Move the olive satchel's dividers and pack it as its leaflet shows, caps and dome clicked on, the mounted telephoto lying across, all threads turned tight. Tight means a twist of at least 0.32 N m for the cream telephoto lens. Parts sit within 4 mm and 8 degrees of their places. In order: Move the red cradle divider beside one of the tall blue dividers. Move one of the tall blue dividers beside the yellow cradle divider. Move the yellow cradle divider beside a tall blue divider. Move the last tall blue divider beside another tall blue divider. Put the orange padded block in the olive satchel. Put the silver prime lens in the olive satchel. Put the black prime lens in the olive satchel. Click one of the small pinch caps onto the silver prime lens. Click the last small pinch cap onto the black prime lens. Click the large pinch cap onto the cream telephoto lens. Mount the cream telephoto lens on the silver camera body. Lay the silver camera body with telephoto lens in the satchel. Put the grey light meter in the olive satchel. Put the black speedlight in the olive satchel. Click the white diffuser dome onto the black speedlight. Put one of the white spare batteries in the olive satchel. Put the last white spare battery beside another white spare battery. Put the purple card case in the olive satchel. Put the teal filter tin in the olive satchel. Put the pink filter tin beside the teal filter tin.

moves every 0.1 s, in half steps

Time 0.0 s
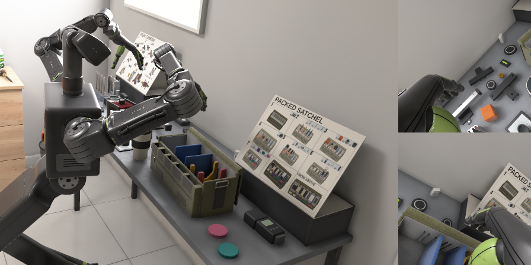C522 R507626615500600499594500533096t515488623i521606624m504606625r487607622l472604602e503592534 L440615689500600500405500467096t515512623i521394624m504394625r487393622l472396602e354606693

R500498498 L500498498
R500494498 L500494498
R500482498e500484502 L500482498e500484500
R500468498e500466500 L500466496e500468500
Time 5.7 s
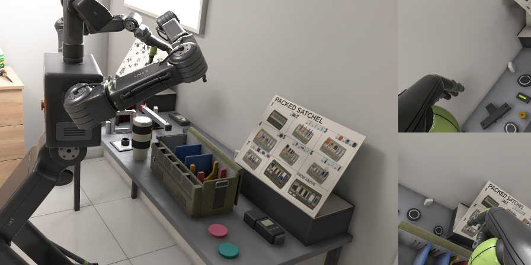C522 R507599615500600499594500533072t515488623i515605624m506544574r490540566l478538560e503566534 L477611695517598503403517484096t515512623i521394624m504394625r487393622l472396602e372584704

R492502499505500508500
R488506501509498515500e503506490
R486508503512498519500e503506486
R482506504516498523500e505510484
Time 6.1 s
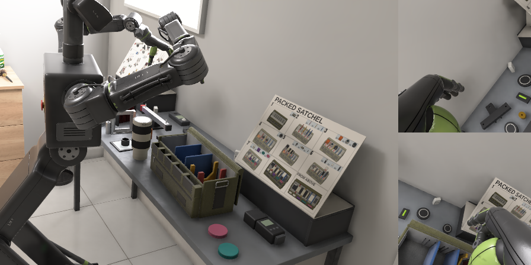C522 R505601616492600504594506534072t515488623i515605624m506544574r490540566l478538560e504567532 L477611695517598503403517484096t515512623i521394624m504394625r487393622l472396602e372584704

R475506508520500530500e508514481
R471504510523500536500e508516477
R467498509527502542500e510520473
R465490511530504549500e511522469
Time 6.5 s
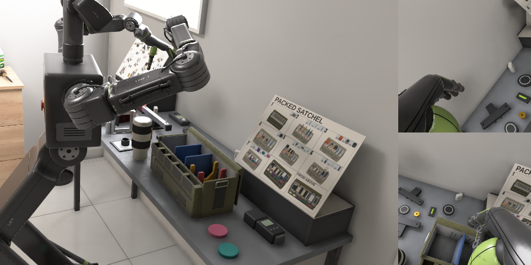C522 R498602619465591521590526536072t515488623i515605624m506544574r490540566l478538560e506571526 L477611695517598503403517484096t515512623i521394624m504394625r487393622l472396602e372584704

R463480511533506555500e509524465
R465470511535508559500e507526460
R469456509539512564500e508532458
R475442506540516570500e506534456
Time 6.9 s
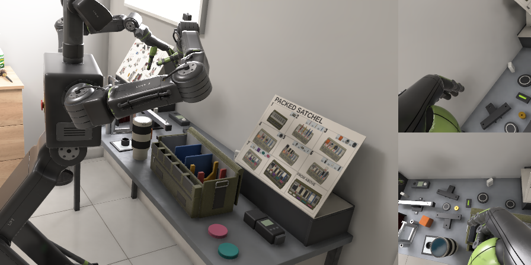C522 R489595623434560545575552541072t515488623i515605624m506544574r490540566l478538560e507576518 L477611695517598503403517484096t515512623i521394624m504394625r487393622l472396602e372584704

R484428501540518574500e504534454
R496418496541520580500e502536454 L498498498
R511412489539520584500e500536454
R524412480537520585500e500540458
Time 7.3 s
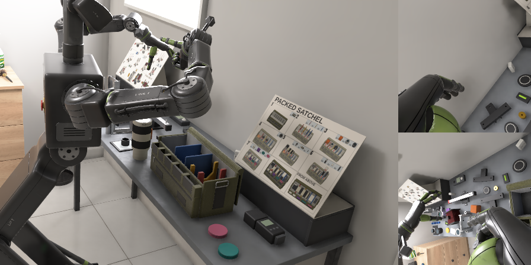C522 R488576624424500565544574551072t515488623i515605624m506544574r490540566l478538560e508583508 L477611695517598503403517484096t515512623i521394624m504394625r487393622l472396602e372584704

R530416474533518587500e499542462
R535426469528514591500e497544462
R537438465522510590500e497544468
R537452465518504590500e498544476
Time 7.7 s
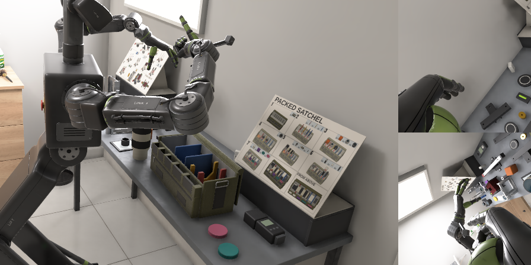C522 R497557619452444567499577564072t515488623i515605624m506544574r490540566l478538560e507592500 L477611695517598503403517484096t515512623i521394624m504394625r487393622l472396602e372585704

R531464466514496590500e498542478
R527478468510490589500e498542482
R523488470507486587500e497544484
R522496474505484585500e499550490
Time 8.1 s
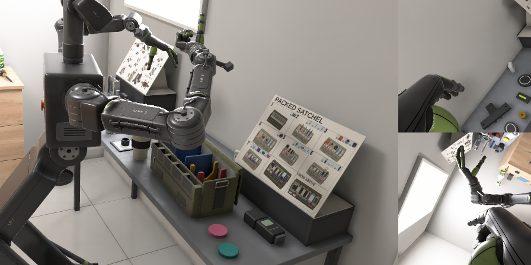C522 R505551612496421561450555567072t515488623i515605624m506544574r490540566l478538560e506600495 L477611695517598503403517484096t515512623i521394624m504394625r487393622l472396602e372584704

R528504476505486585500e499548490
R540516479501488586500e495546490
R554530482497494588500e493542489
R571550486491502588500e489538483
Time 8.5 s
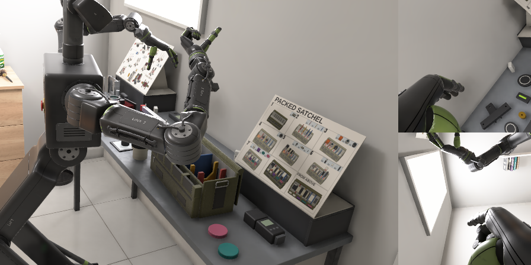C522 R514554609535430562424517563072t515488623i515605624m506544574r490540566l478538560e505610493 L477611695517598503403517484096t515512623i521394624m504394625r487393622l472396602e372585704

R586578485480512589500
R590600482473518584500e485540483
R582616477465520577500e486534481
R563620469462518567500e485526483
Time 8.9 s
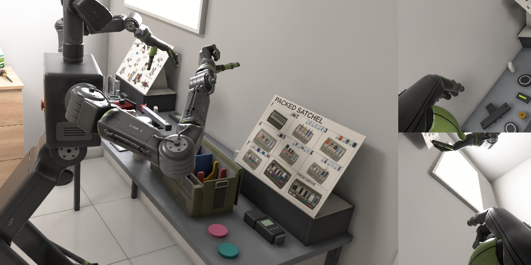C522 R536578606576484563435478573072t515488623i515605624m506544574r490540566l478538560e502617489 L477611695517598503403517484096t515512623i521394624m504394625r487393622l472396602e372585704

R547620464461518559500e487522487
R532616459459516555500e487520485
R516612453460512551500e487514485
R502604450462506547500e487510485
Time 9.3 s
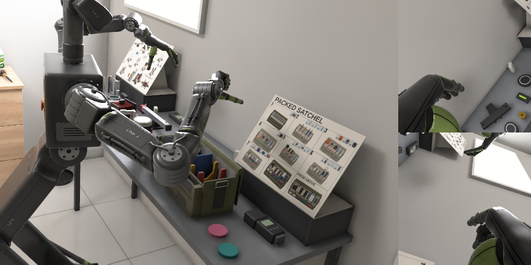C522 R544606597578534552453479586072t515488623i515605624m506544574r490540566l478538560e499621485 L477611695517598503403517484096t515512623i521394624m504394625r487393622l472396602e372585704

R490596449464504545500e489512489
R480586450466502541500e491514493
R472574449467500537500e491510491
R468566449469498535500e491508491
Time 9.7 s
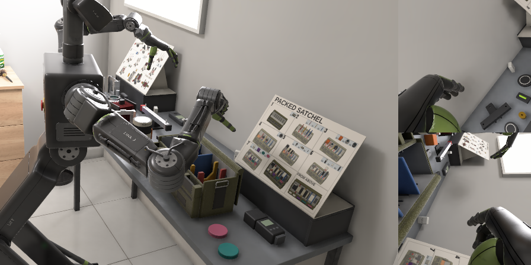C522 R540626586563568537459488591072t515488623i515605624m506544574r490540566l478538560e497624483 L477611695517598503403517484096t515512623i521394624m504394625r487393622l472396602e372584704

R466556451473496534500e493506493
R466546455475494530500e493506491
R465536459478494526500e496506498
R467530463482494523500e494506496
